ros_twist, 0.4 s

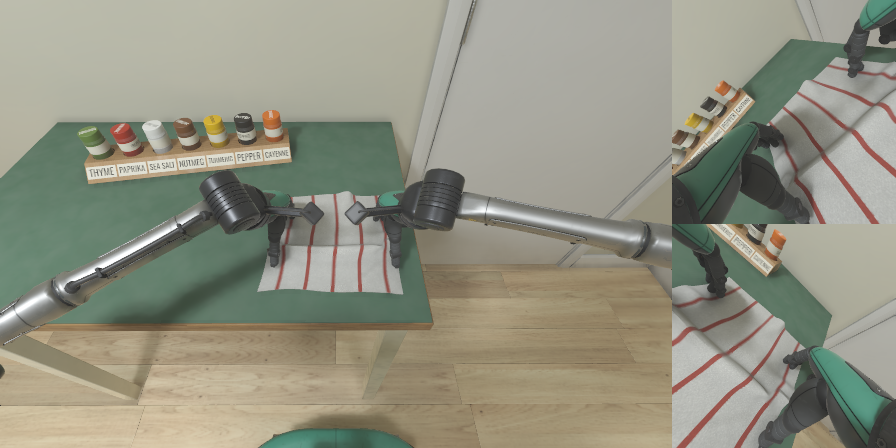R 489 -101 17, -5 -1 -100, 99 15 -5, 96, tips 15 -12 123, 24 105 125, 7 103 125, -10 40 66, -21 39 60. L 493 106 17, -3 0 -100, -99 13 3, 96, tips 15 13 123, 21 -105 124, 5 -99 126, -12 -107 122, -28 -104 102. Base. Head 0 44. Camera 130 0 497, 63 0 -77, 0 -100 0

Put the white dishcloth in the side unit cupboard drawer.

right_twist: {linear: {x: 0.029, y: -0.006, z: 0.001}, angular: {x: 0.00, y: 0.00, z: 0.00}}
right_gripper: {position: 0.096}
right_thumb: {thumb_x: 0.000, thumb_y: 0.000, thumb_z: 0.000}
right_index: {index_x: 0.000, index_y: 0.000, index_z: 0.000}
right_middle: {middle_x: 0.000, middle_y: 0.007, middle_z: -0.002}
right_ring: {ring_x: 0.000, ring_y: 0.000, ring_z: 0.000}
right_little: {little_x: 0.000, little_y: 0.000, little_z: 0.000}
left_twist: {linear: {x: 0.031, y: 0.002, z: 0.003}, angular: {x: 0.00, y: 0.00, z: 0.00}}
left_gripper: {position: 0.096}
left_thumb: {thumb_x: 0.000, thumb_y: 0.000, thumb_z: 0.000}
left_index: {index_x: 0.000, index_y: 0.000, index_z: 0.000}
left_middle: {middle_x: -0.003, middle_y: -0.015, middle_z: -0.002}
left_ring: {ring_x: 0.000, ring_y: 0.000, ring_z: 0.000}
left_little: {little_x: 0.000, little_y: 0.000, little_z: 0.000}
cmd_vel: {linear: {x: 0.000, y: 0.000}, angular: {z: 0.000}}
head: {pan: 0.00, tilt: 0.00}
